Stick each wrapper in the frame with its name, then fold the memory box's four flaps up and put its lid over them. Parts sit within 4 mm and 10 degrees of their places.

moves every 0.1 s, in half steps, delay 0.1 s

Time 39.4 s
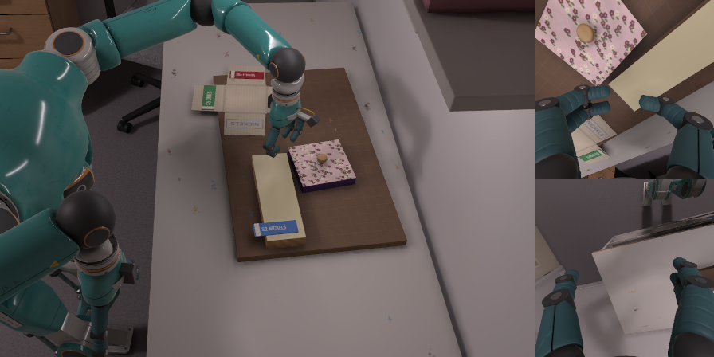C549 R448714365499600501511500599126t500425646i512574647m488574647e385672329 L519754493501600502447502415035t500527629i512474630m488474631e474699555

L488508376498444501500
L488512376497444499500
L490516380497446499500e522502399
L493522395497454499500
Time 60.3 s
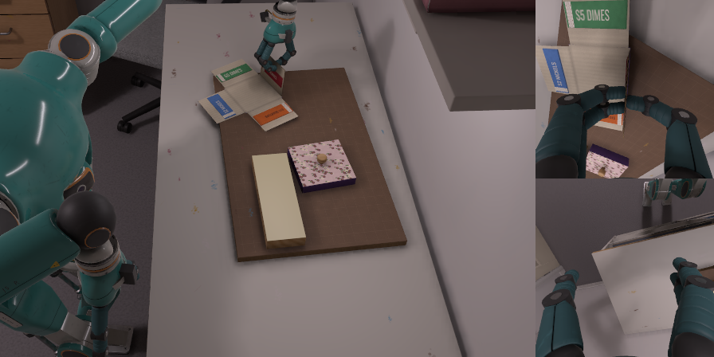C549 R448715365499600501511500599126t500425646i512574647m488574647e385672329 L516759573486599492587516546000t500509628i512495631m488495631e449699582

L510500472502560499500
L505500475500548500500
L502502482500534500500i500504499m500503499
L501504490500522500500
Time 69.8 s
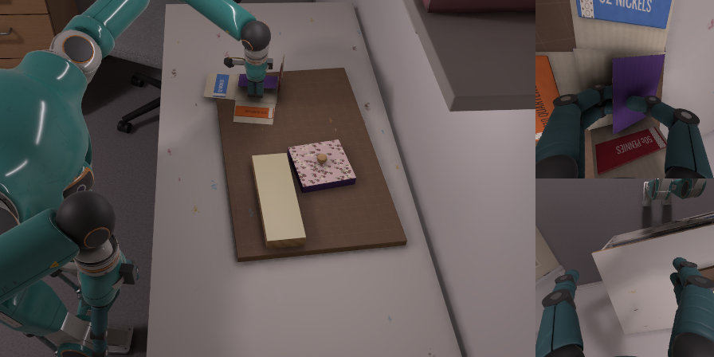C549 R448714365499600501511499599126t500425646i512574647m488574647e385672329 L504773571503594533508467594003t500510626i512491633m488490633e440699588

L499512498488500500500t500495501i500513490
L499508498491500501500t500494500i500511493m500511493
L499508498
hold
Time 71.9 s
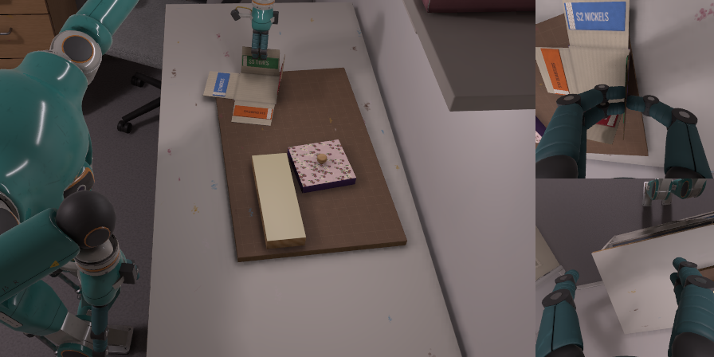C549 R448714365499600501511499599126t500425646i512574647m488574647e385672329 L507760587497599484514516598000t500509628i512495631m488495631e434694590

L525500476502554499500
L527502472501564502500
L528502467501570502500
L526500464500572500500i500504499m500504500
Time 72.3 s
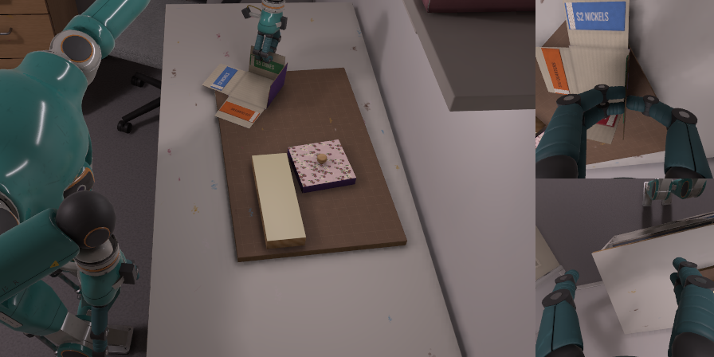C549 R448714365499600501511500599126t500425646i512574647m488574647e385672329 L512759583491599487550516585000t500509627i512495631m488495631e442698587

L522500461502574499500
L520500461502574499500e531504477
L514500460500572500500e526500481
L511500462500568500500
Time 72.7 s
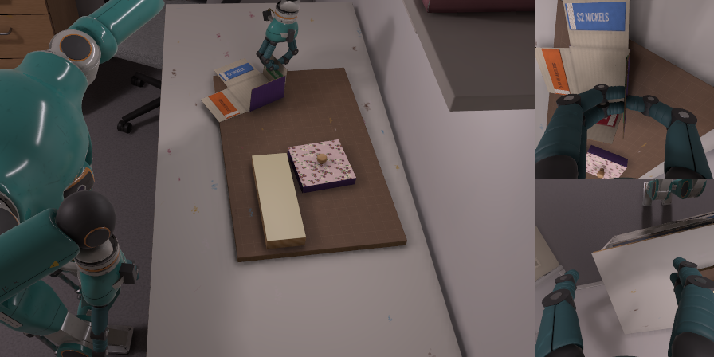C549 R448714365499600501511500599126t500425646i512574647m488574647e385672329 L517759574486599494588516545000t500509628i512495632m488495632e450700582

L505502468500558500500
L501500473500548500500
L501500483500534500500
L501502490500520500500
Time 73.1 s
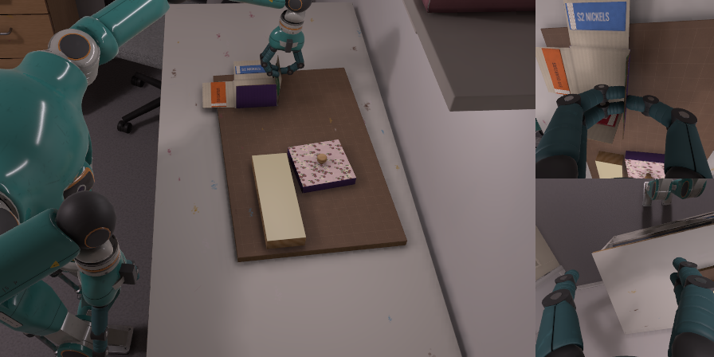C549 R448714365499600501511500599126t500425646i512574647m488574647e385672329 L518759567484599500599516502000t500509628i512495632m488495632e454701579

L499506496
L499506498500502500500t500494495i500503499m500503499
Lt500498499i500501500m500501500
Lt500501500i500499500m500499500
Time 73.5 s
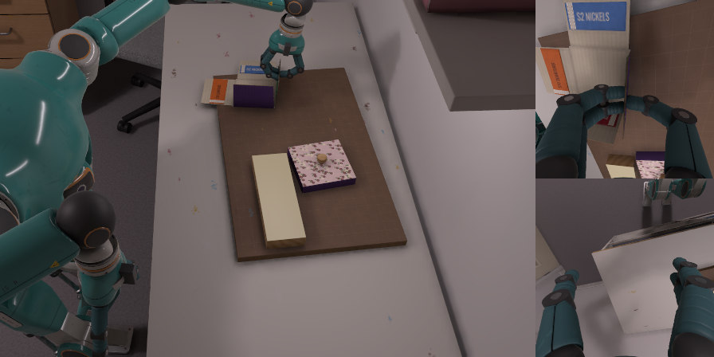C549 R448714365499600501511500599126t500425646i512574647m488574647e385672329 L518760566484599502598516493000t500509628i512495632m488495632e454701579

Lt500502500i500498500m500498500
Lt500503500i500496500m500496500
Lt500504500i500495500m500495500
Lt500507500i500493499m500492499
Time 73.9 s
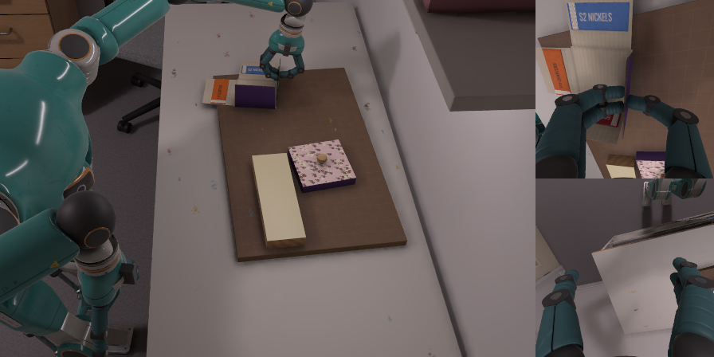C549 R448714365499600501511499599126t500425646i512574647m488574647e385672329 L518760566484599502598516493001t500511628i512493632m488493632e454701579

Lt500504501
Lt500501501m500496499
Lm500499499
hold
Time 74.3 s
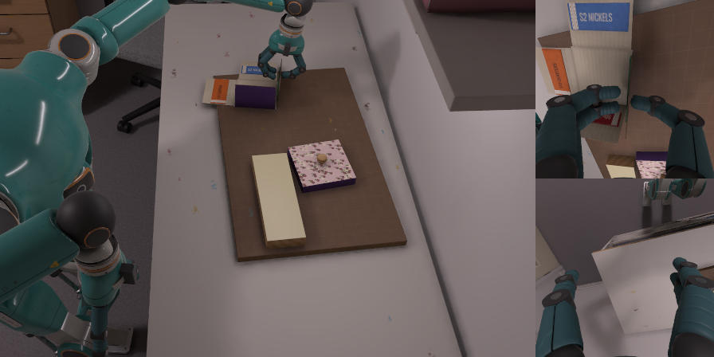C549 R448714365499600501511499599126t500425646i512574647m488574647e385672329 L518760566484599502598516493013t500516629i512486631m488486631e454701579

hold
L500490500t500508501i500492500m500492500
L500478500t500516501i500484500m500484500
L500466500t500520505i500480504m500479504
L499460503498496501500
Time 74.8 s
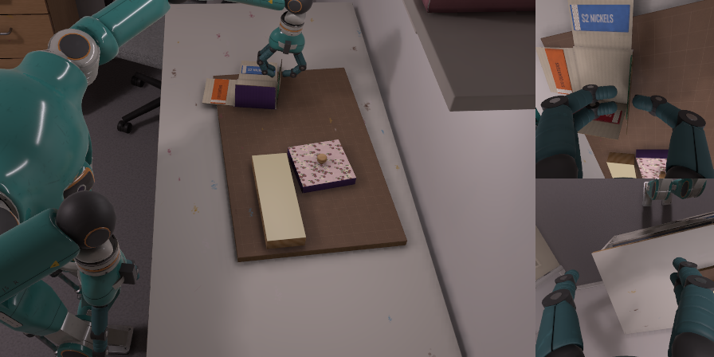C549 R448714365499600501511500599126t500425646i512574647m488574647e385672329 L518758566484599502598516493024t500521630i512480631m488480631e454700579

L495464518499474503500
L488472537500448507500
L481482551498428508500
L479488559497418509500
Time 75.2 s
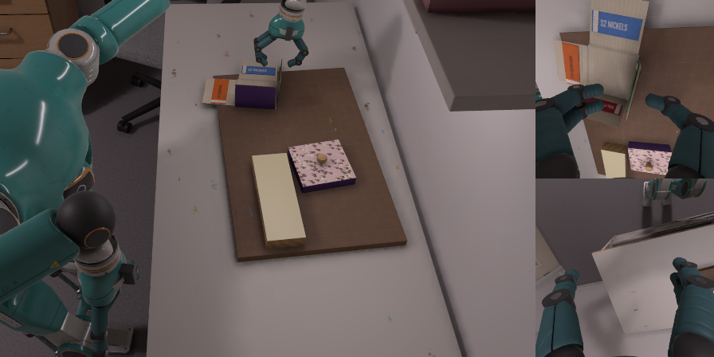C549 R448714364499600501511499599126t500425646i512574647m488574647e385672329 L517750570482598498597518513054t500536634i512465635m488465635e453698579

L477494563495414511500
L479498562494414509500
L477506563493414507500
L476520561492414506500
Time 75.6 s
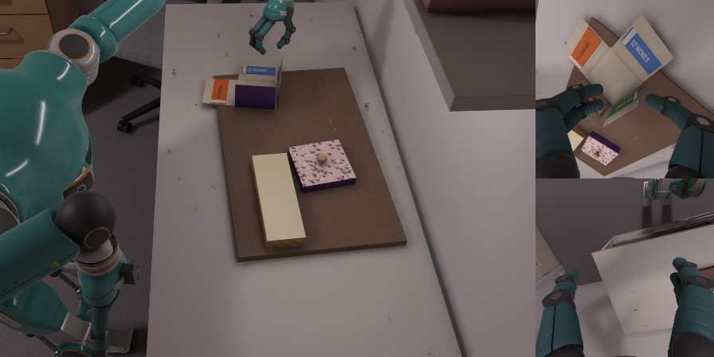C549 R448714365499600501511499599126t500425646i512574647m488574647e385672329 L512748583481597482569526568054t500536634i512465635m488464635e449698582

L478544558491420504500
L481566551492430503500
L487574535494452502500
L494570516497474499500
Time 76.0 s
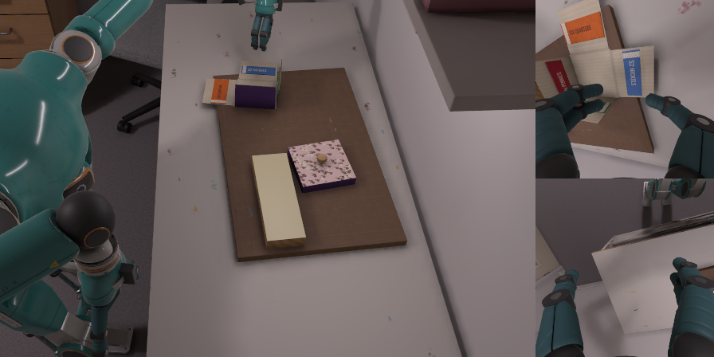C549 R448714365499600501511499599126t500425646i512574647m488574647e385672329 L507758595494595468517533593054t500536634i512465635m488464635e441700588

L499554506500488500500e497508502
L499536503e506504498
L500518500
hold
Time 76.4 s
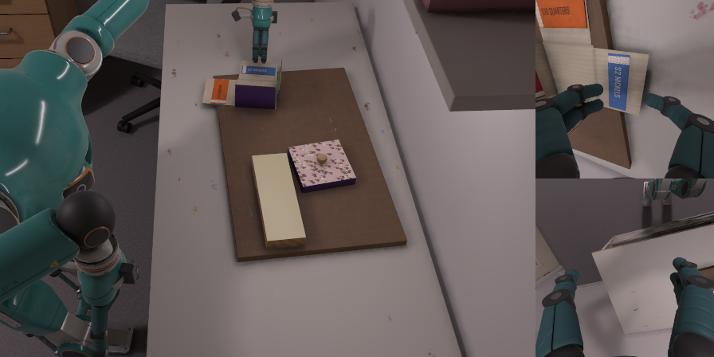C549 R448714365499600501511499599126t500425646i512574647m488574647e385672329 L507770597498594466505534594054t500536634i512465635m488464635e440702588

hold
hold
L499516503
L496530505499500498500
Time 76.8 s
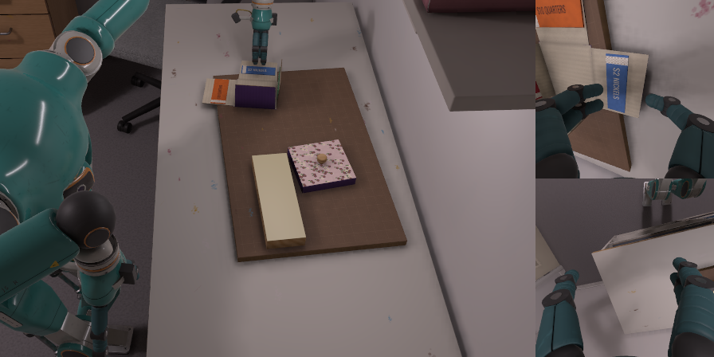C549 R448714365499600501511499599126t500425646i512574647m488574647e385672329 L506770597498594466506534594054t500536634i512465635m488464635e440702589

L497530502
L499520498
L500512488
L500504481
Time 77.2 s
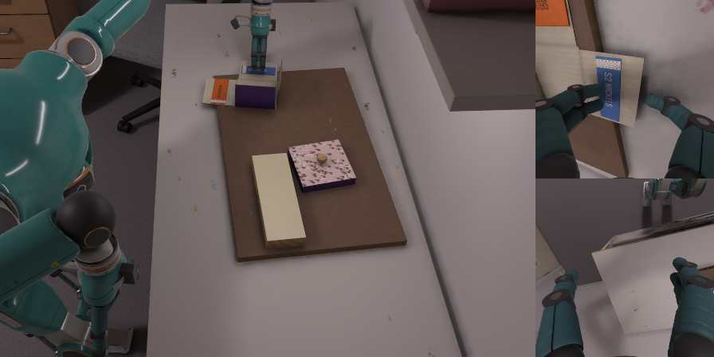C549 R448714365499600501511499599126t500425646i512574647m488574647e385672329 L506776598498594466506534594054t500536634i512465635m488464635e440704589

L498500479
L498500479t500498498i500504496m500505496
L500498488496500501500t500495495i500505496m500506496
L500496500493500500500
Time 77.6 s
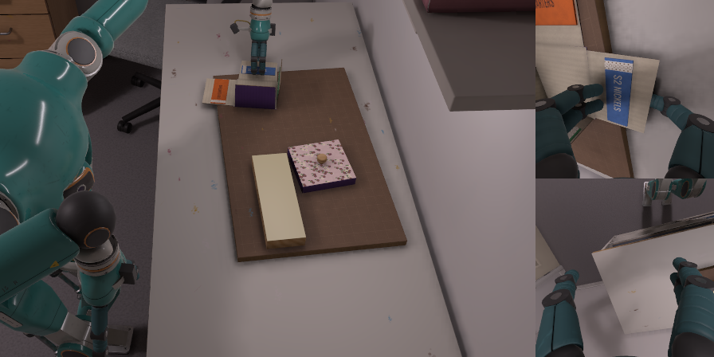C549 R448714365499600501511500599126t500425646i512574647m488574647e385672329 L506777593498594466506534594053t500536634i512466634m488465634e438702589

L501494504491500501500i500504498m500504499
L501490504491502501500m500505499
L501488504490500499500t500499500i500506500m500505500
L500488507491500501500t500498500i500505500m500505500
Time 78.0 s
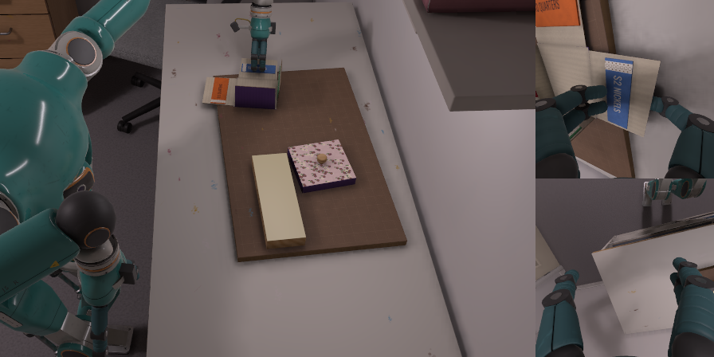C549 R448714365499600501511500599126t500425646i512574647m488574647e385672329 L506775594497592460506540592043t500531629i512471631m488471631e440704589

L499490506t500493500i500505500m500505500
L501490502497500499500t500494500i500505500m500505500
L501488504i500505500m500505500
L501490504t500497500i500505500m500505500
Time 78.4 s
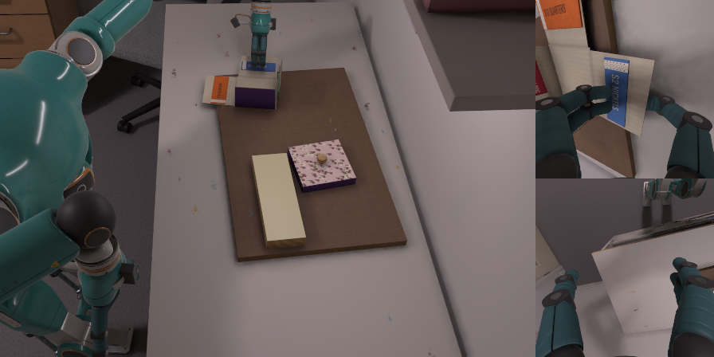C549 R449714365499600501511499599126t500425646i512574647m488574647e385672329 L506773594497590456506544590032t500526629i512477631m488477631e441705588

L499490503t500497500i500505500m500505500
L501490502t500497500i500505500m500505500
L501490502t500496500i500505500m500505500
L501492502t500496500i500505500m500505500
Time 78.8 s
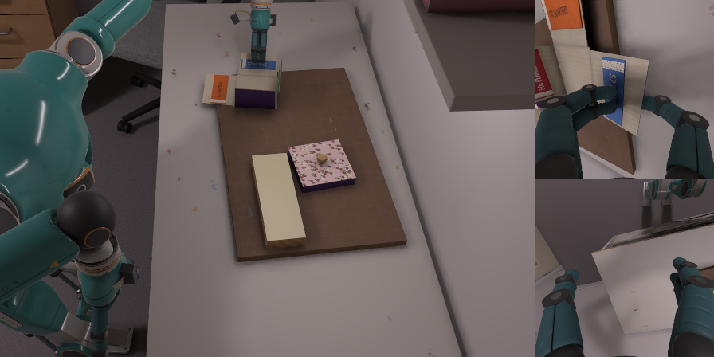C549 R448714365499600501511499599126t500425646i512574647m488574647e385672329 L506770595498590456506544590023t500523630i512482631m488483631e441704588

L498492501t500495500i500505500m500505500
L500490500t500501500i500505500m500505500
L499488498t500500499i500501500m500501500
L499488496t500498498i500501499m500501499
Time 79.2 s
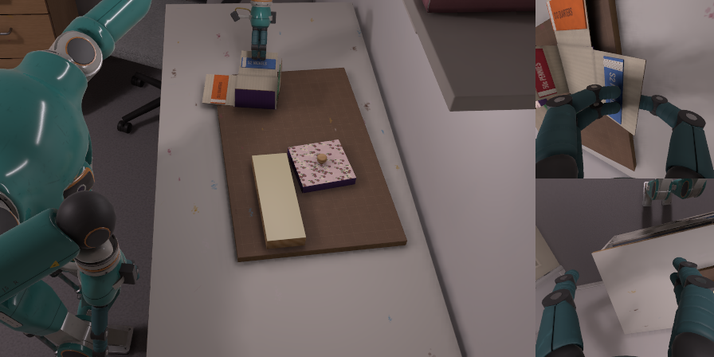C549 R448714365499600501511499599126t500425646i512574647m488574647e385672329 L506768596498590456506544590015t500520630i512487631m488488631e441704588

L499488496t500494497i500502498m500502498
L500486493503500501500t500491496i500505497m500504497
L499480484522500500500t500493497
L498476475542500499500t500493498i500506498m500506498
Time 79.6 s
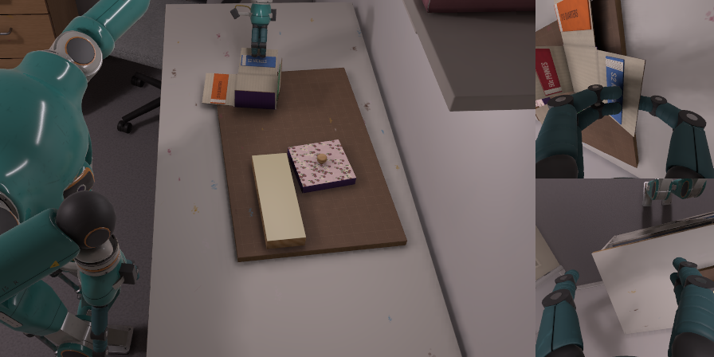C549 R448714365499600501511500599126t500425646i512574647m488574647e385672329 L506766594497590457506543590011t500517628i512489630m488489630e440702589

L496476472551500497500
L497482471553500496500i500506498m500504499
L499490469550500496500t500494498i500504499m500505499
L498494468546500496500i500504499m500506498
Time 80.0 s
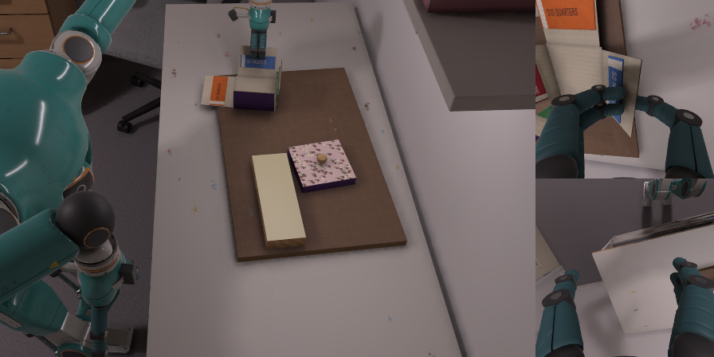C549 R448714364499600501511500599126t500425646i512574647m488574647e385672329 L505761589499600491506509599004t500514628i512492629m488492628e432693591

L499500469538500496500i500504499
L498508472529500497500t500494497i500505499m500506498
L498512482516500499500
L499512491
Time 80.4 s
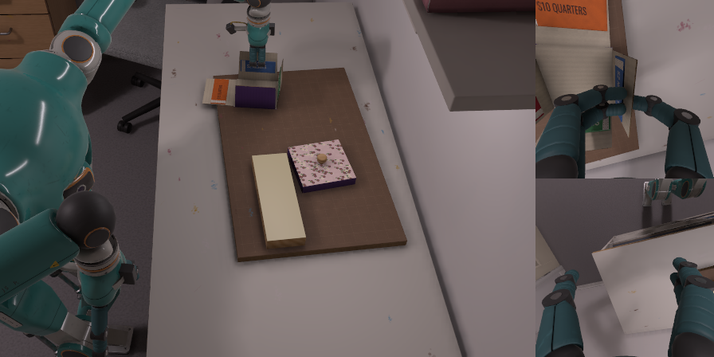C549 R448714364499600501511500599126t500425646i512574647m488574647e385672329 L505761583502598520507480598000t500512628i512495628m488495628e432693590

L499512496501500502500t500494497
hold
Lt500494498
hold
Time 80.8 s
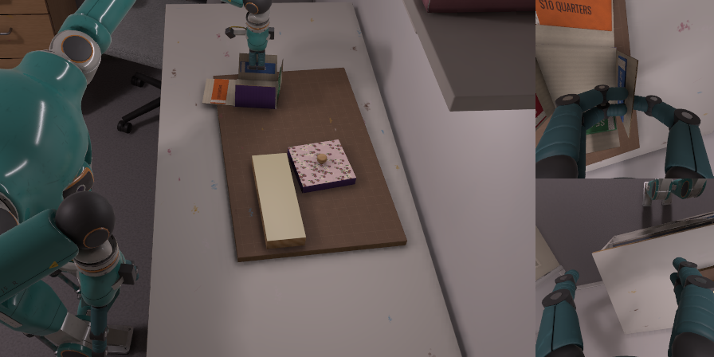C549 R448714364499600501511499599126t500425646i512574647m488574647e385672329 L505761582502597523506477597000t500512628i512496628m488496628e433693590

L499512498503500501500
L500514488522498500500
L499516477542498501500
L499520469540500500500
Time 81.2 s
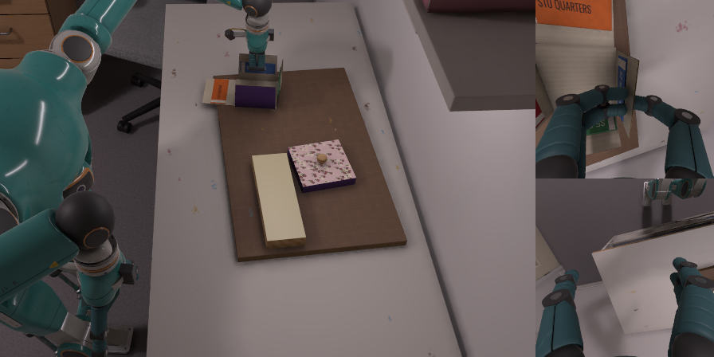C549 R448714365499600501511499599126t500425646i512574647m488574647e385672329 L505761581503595530505470595000t500513629i512496628m488496627e434694590

L499522469531500499500
L498524472517498501500
L498528475
L497530478497500502500t500495498i500503499m500505498e511506495
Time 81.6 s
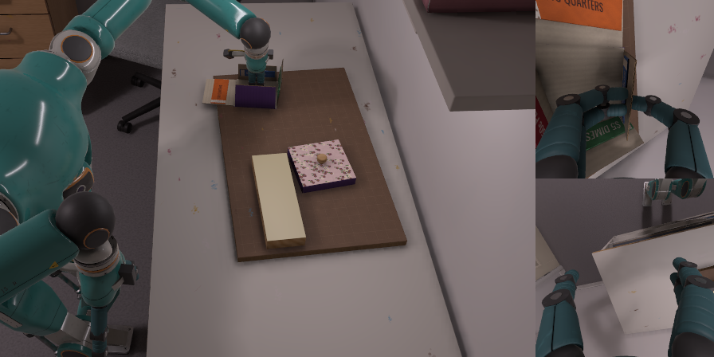C549 R448715364499600501511499599126t500425646i512574647m488574647e385672329 L505764574504586551505449586000t500511628i512496628m488496628e442699587

L496530479488500503500e503500498
L497530485481500503500
L498530489478500503500t500494498i500506497m500507496
L498528494476500504500
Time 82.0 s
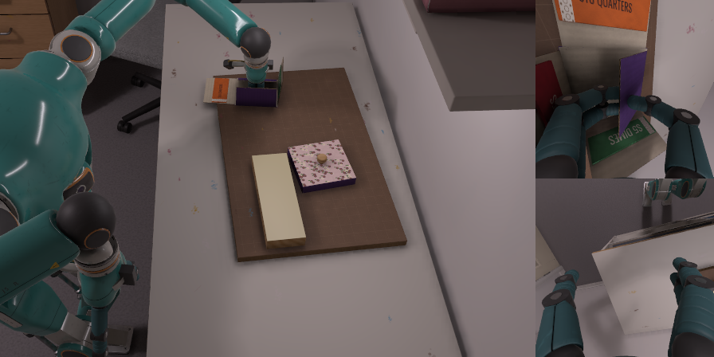C549 R448715364499600501511499599126t500425646i512574647m488574647e385672329 L505769569504589545505455589001t500512628i512494630m488494630e444700586

L497530495476500504500t500494499i500508494m500510493
L498524497481500503500
L497518499485500503500t500495501i500511492m500513491
L497514499487500502500
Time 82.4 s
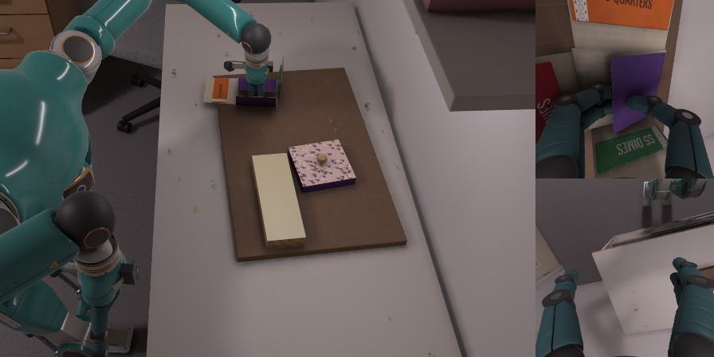C549 R448714364499600501511499599126t500425646i512574647m488574647e385672329 L505773567503595532506468595005t500512627i512490633m488490633e441699587

L497512499
L497510499494500502500t500493499i500510493m500511493
hold
hold
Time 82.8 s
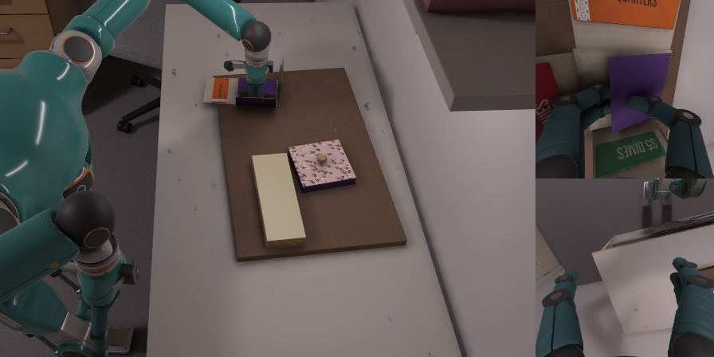C549 R448714364499600501511499599126t500425646i512574647m488574647e385672329 L504774567503596527506472596005t500512626i512490633m488490633e440699588

hold
hold
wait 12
L498498501503498501500
L501488504508498502500
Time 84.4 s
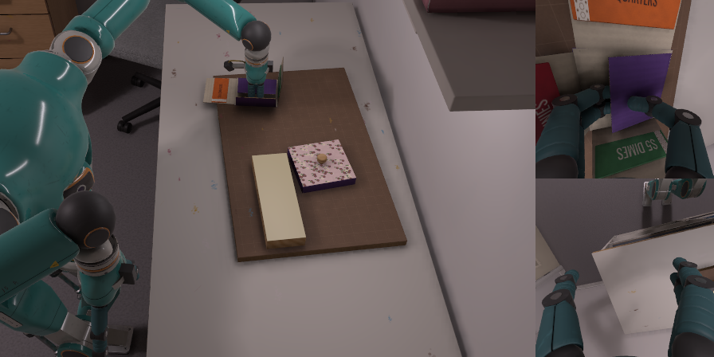C549 R448714365499600501511499599126t500425646i512574647m488574647e385672329 L504775567503596527506473596005t500512626i512490633m488490634e440699588

L499476510510500501500
L501468516507500500500
L499464524498500501500
L499466532489500502500t500493497i500507496m500507496
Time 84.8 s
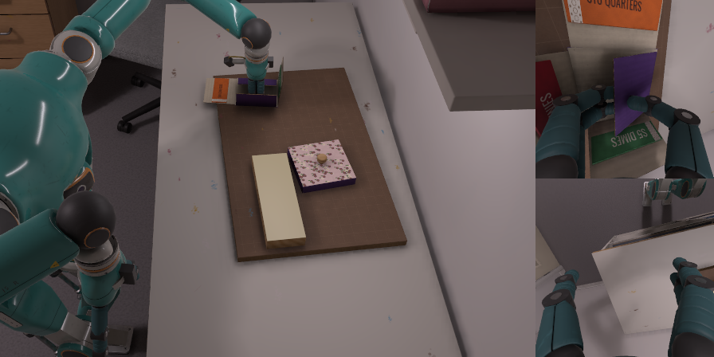C549 R448714364499600501511499599126t500425646i512574647m488574647e385672329 L505769569503594534505466594002t500512627i512492631m488493631e441698588

L501470538481500503500
L503476541469500504500t500492496i500504499m500504499
L503482541456500503500
L502488539449500503500
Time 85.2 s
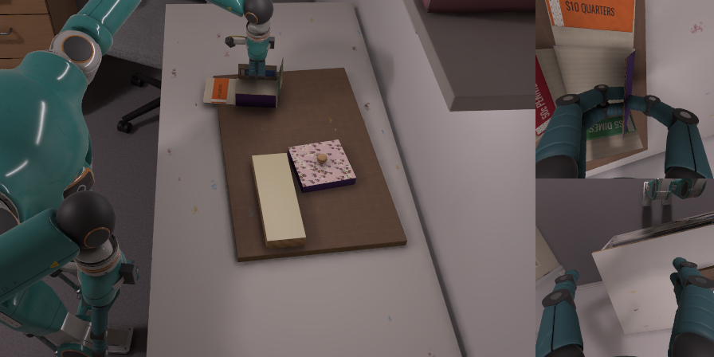C549 R448714365499600501511499599126t500425646i512574647m488574647e385672329 L505762577501598520506480598000t500510628i512495630m488496630e434694590

L501492535453500502500t500493495i500504499m500504499
L503496527465502501500
L505494516481508500500
L508492504493516500500t500492494i500505499
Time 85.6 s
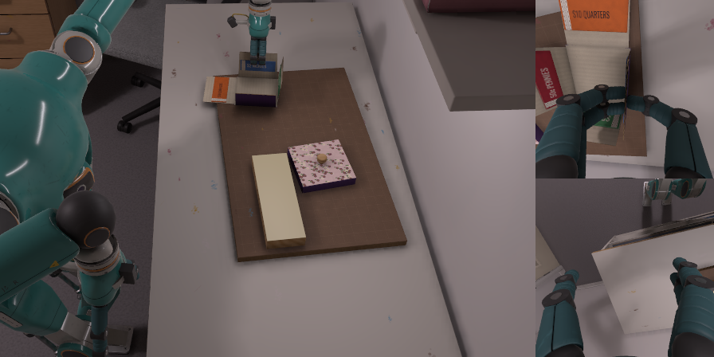C549 R448714365499600501511499599126t500425646i512574647m488574647e385672329 L505761583499599487506513599000t500509628i512495631m488495631e431693591

L514492496500528500500
L519496490503542501500
L526500485503556501500
L530500480500566500500e544518480
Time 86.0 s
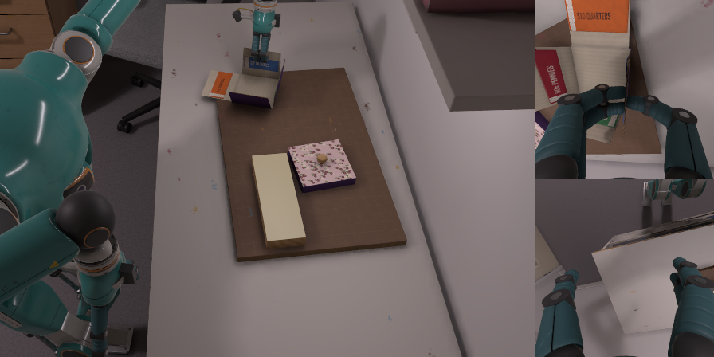C549 R448714365499600501511499599126t500425646i512574647m488574647e385672329 L508759583496599485527516595000t500509628i512495631m488495631e436696589

L528500474500572500500t500491493m500504500e545514477
L526500471502574499500e545514477
L524502467502574499500e540510476
L520500465500574500500e534512480
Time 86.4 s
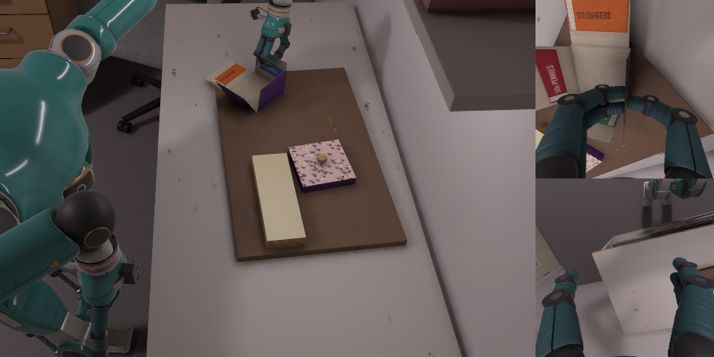C549 R448714365499600501511500599126t500425646i512574647m488574647e385672329 L514759578489599489571516569000t500509628i512495632m488495632e446699585

L515500464500574500500e527512482
L510502465502570499500e523502487
L506500470502560499500
L502500474500548500500i500504499
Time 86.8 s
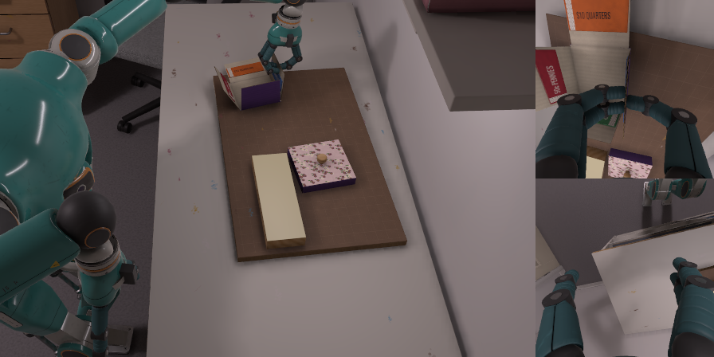C549 R448714365499600501511500599126t500425646i512574647m488574647e385672329 L518759570485599497597515521000t500509628i512495632m488495632e452701581

L501500483500534500500
L501502490500520500500
L499504496500510500500
L499506498t500494495i500503499m500503499
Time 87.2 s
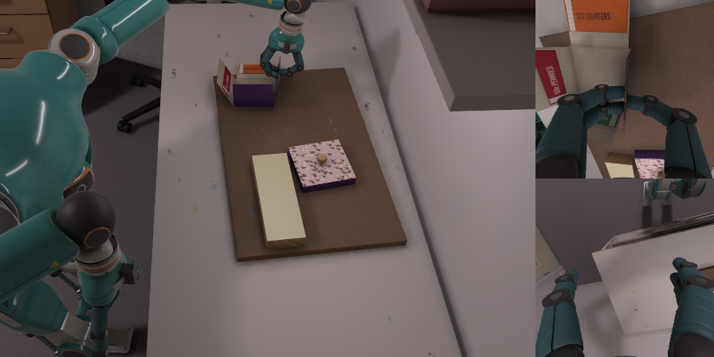C549 R448714365499600501511500599126t500425646i512574647m488574647e385672329 L518759566485599501599515494000t500509628i512495632m488495632e453701580

Lt500498499i500501500m500501500
Lt500501500i500499500m500499500
Lt500502500i500498500m500498500
Lt500503500i500496500m500496500
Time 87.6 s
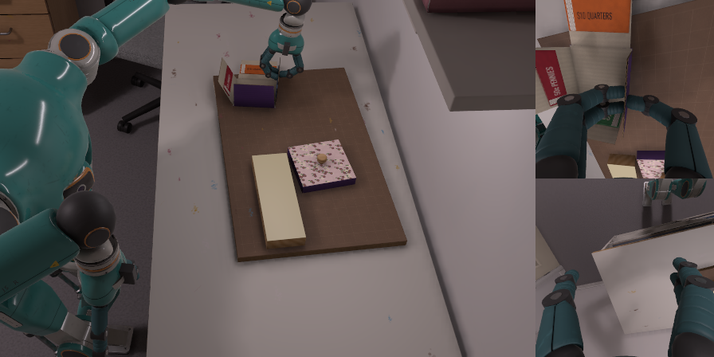C549 R448714365499600501511500599126t500425646i512574647m488574647e385672329 L518760566485599501599515492000t500510629i512494633m488494633e453701580

Lt500504500i500495500m500495500
Lt500507500i500492499m500492499
Lt500504501
Lt500501501i500496499m500496499
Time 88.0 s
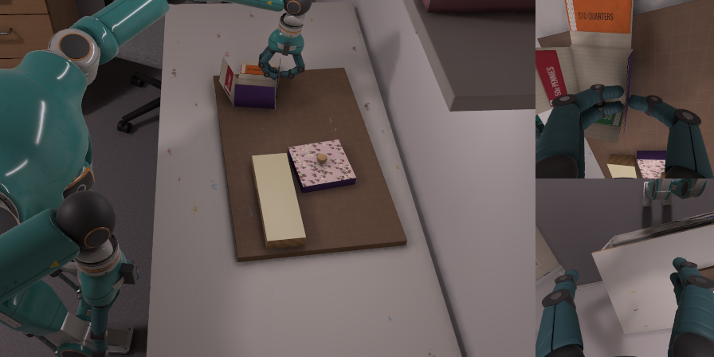C549 R448714365499600501511499599126t500425646i512574647m488574647e385672329 L518760566485599501599515493007t500514629i512489632m488489632e453701580

Li500499499m500499499
hold
hold
L500490500t500508500i500492500m500492500
L500478500t500516501i500484500m500484500
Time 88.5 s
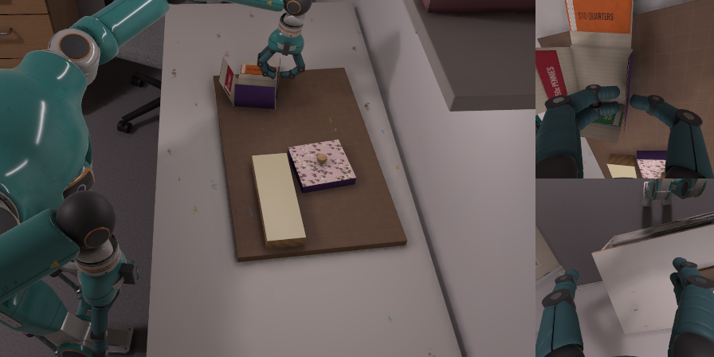C549 R448714365499600501511499599126t500425646i512574647m488574647e385672329 L518760566485599501599515493012t500515630i512486631m488486631e453701580

L500466500t500520505i500479505m500479505
L499460503500496500500
L493464519499474503500
L487472538498448508500t500503501i500497501m500497501
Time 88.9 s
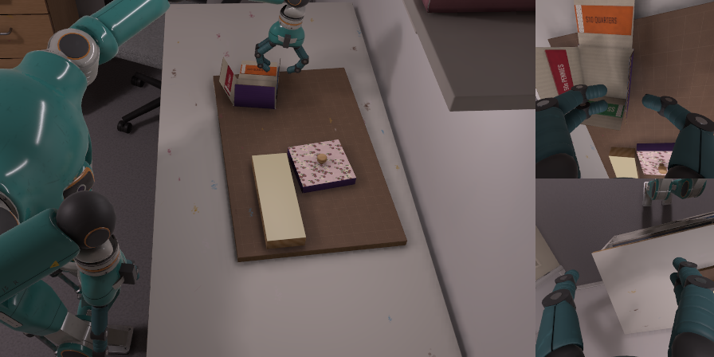C549 R448714365499600501511499599126t500425646i512574647m488574647e385672329 L518753566485599501599515494049t500533633i512468635m488468635e453699579

L484482552497428509500
L482490560497418509500
L478494565495414511500
L477498563494414509500
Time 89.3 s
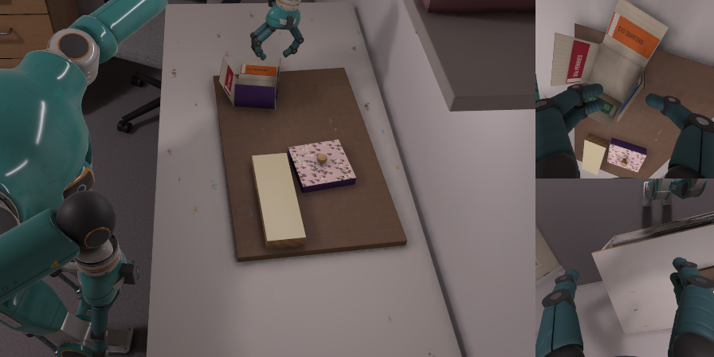C549 R448714365499600501511499599126t500425646i512574647m488574647e385672329 L514749576481598490588522542054t500536635i512465636m488465636e451698581

L477508563493414507500
L479520562490414507500
L478544558490420507500
L481566551492430503500
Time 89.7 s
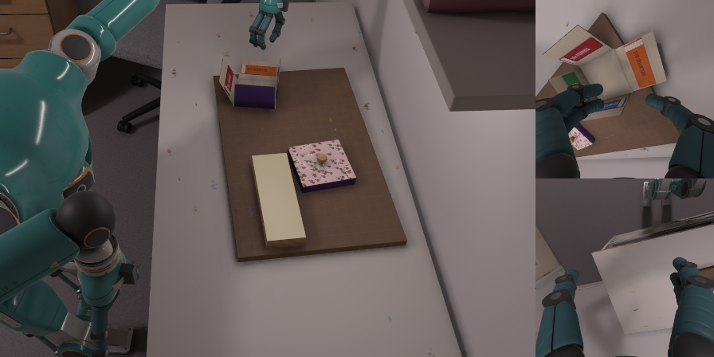C549 R448714365499600501511499599126t500425646i512574647m488574647e385672329 L510751590487595473543530585054t500536635i512465636m488465636e445699585

L489574534494452502500
L495570518496476501500
L499554506500490500500
L499536503
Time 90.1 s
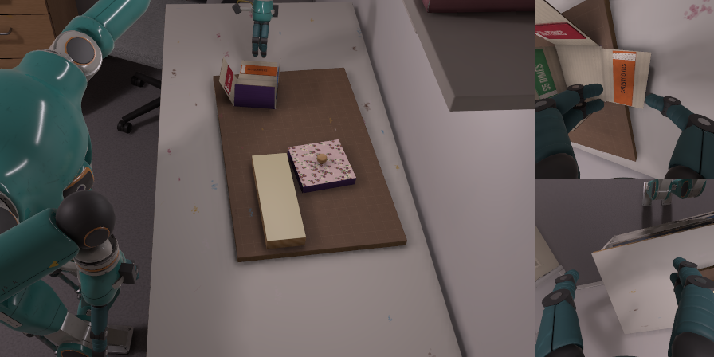C549 R448714365499600501511499599126t500425646i512574647m488574647e385672329 L507766598497594465508535593054t500536635i512465636m488465636e440702588

L498518501
L500506500
hold
hold
L498514501
